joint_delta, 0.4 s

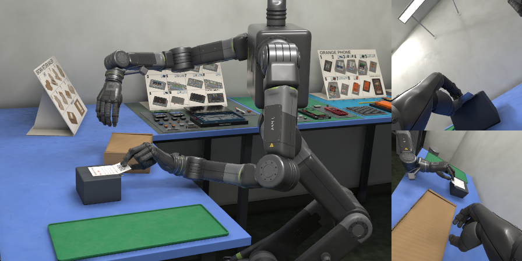R joints 74 24 -72 72 97 -66 -45, 543 -32 140, 0 1 -100, 9 100 1, 24, tips 15 27 124, 21 66 125, 4 66 125, -12 67 122, -28 69 109. L joints 2 31 -41 103 -90 -69 107, 466 257 87, 87 36 -34, -32 -13 -94, 0, tips 16 -40 123, 24 -51 126, 7 -52 124, -10 -40 61, -21 -40 55. Torso joints 283. Base. Camera 290 1723 623, -2 -96 -28, -100 1 4

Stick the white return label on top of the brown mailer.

R500500500500500500500499t499501501i500500500m500500500r500500500l500500500 L437511494654497478388500t501488496i498508497m499505497r500500497l500500498
